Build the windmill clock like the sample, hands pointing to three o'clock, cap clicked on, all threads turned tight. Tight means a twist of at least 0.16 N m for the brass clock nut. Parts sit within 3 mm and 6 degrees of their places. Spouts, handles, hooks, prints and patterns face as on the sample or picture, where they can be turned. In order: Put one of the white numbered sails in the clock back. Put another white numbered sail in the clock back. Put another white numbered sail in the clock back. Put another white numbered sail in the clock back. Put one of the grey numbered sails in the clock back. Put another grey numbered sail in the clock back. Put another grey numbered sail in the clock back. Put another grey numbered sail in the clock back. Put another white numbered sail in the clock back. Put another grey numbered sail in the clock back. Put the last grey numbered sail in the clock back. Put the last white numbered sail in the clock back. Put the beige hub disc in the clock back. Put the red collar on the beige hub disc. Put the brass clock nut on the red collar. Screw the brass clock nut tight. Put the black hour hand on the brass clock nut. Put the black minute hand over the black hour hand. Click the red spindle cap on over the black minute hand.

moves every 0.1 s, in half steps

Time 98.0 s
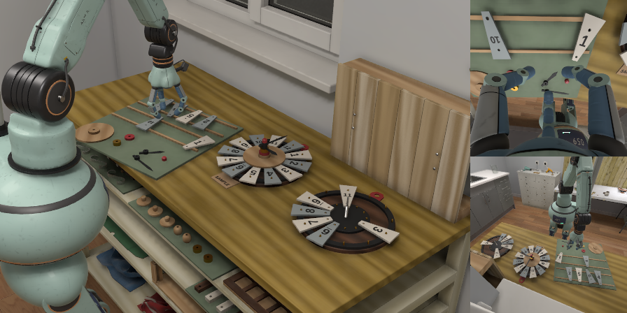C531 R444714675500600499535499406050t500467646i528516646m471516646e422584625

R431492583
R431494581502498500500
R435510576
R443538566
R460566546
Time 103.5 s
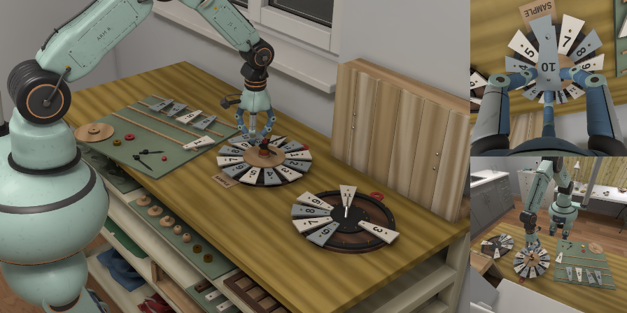C531 R514714634499600503506497600039t500472646i524513646m477514645e456594603

R591496436500420496500
R591496436500420498500
R591496436500420498500
R589496435502420496500i489492495m510494496
R589496437502420496500
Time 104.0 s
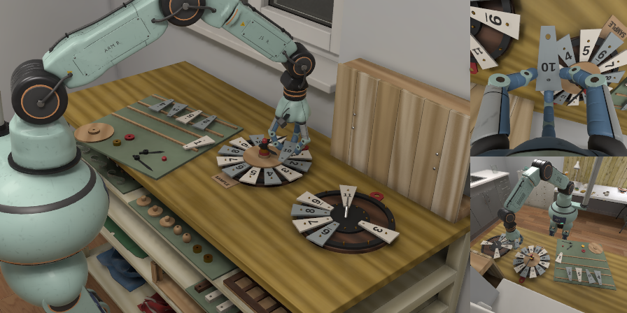C531 R539713616498600503436496577039t500472646i524513646m477514645e468606593

R589496437502420496500
R584512439502426496500
R576540445502434496500
R553568464500452496500
R527588483500474496500
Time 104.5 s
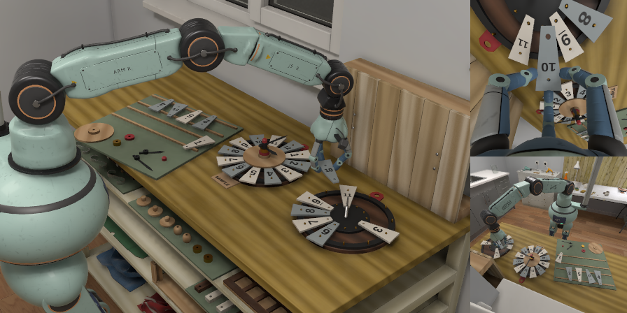C531 R558718601497600504404496528039t500472646i524513646m477513645e479631584

R508582496
R502560500500498498500
R502534500
hold
hold
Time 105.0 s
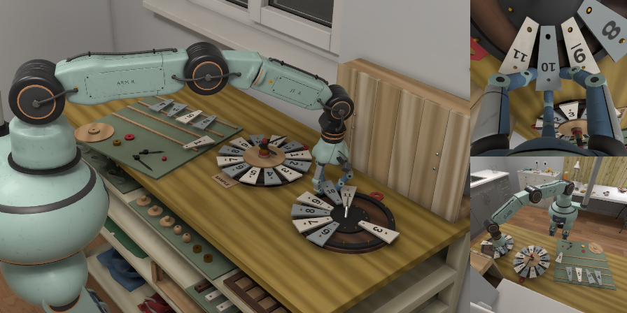C531 R560734600498600504402497520039t500472646i524513646m477513645e481642584

hold
R498504500500502500500t500510496m509493496
R498506500500504498500
R500508500
R500508500
